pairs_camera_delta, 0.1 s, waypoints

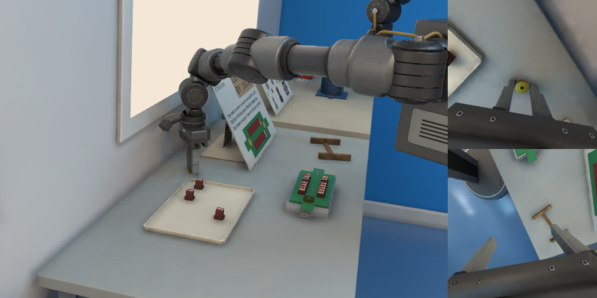R 422 -182 1646, -8 95 31, -90 -20 38, 104. L -85 49 1586, -2 94 33, -35 -31 88, 30. Camera 561, 7 -95 -31

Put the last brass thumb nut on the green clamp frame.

R: position x=+0 y=+0 z=+0 rotation rx=+0.0 ry=+0.1 rz=+0.1 | L: position x=+0 y=+0 z=+1 rotation rx=+0.1 ry=+0.2 rz=+0.2 grip=-11
